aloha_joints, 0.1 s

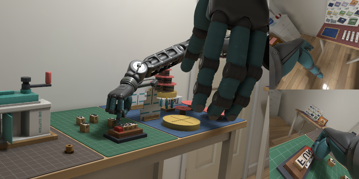R joints 91 68 -110 105 -42 28 122, 527 -205 58, 9 33 -94, 49 81 33, 0, tips 21 44 81, 18 48 125, 6 44 74, -10 40 66. L joints 5 118 12 115 95 -93 121, 443 455 310, 23 -22 -95, -2 -97 22, 96, tips 15 12 123, 21 -106 124, 4 -106 125, -13 -107 122. Torso joints 333. Base. Camera 529 813 362, -5 -98 -18, -100 3 7
[0.079, 2.051, 0.207, 2.002, 1.655, -1.622, 2.109, 1.00, 0.015, 0.012, 0.123, 0.021, -0.106, 0.124, 0.004, -0.106, 0.125, -0.013, -0.107, 0.122, 1.594, 1.188, -1.922, 1.830, -0.736, 0.489, 2.123, 0.00, 0.021, 0.044, 0.081, 0.018, 0.048, 0.125, 0.006, 0.044, 0.074, -0.010, 0.040, 0.066, 0.333, 0.000, 0.000, 0.000]

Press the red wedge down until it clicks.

[0.079, 2.051, 0.207, 2.002, 1.655, -1.622, 2.109, 1.00, 0.015, 0.012, 0.123, 0.021, -0.106, 0.124, 0.004, -0.106, 0.125, -0.013, -0.107, 0.122, 1.564, 1.180, -1.916, 1.819, -0.724, 0.476, 2.094, 0.00, 0.022, 0.045, 0.081, 0.018, 0.048, 0.125, 0.006, 0.044, 0.075, -0.010, 0.040, 0.066, 0.333, 0.000, 0.000, 0.000]
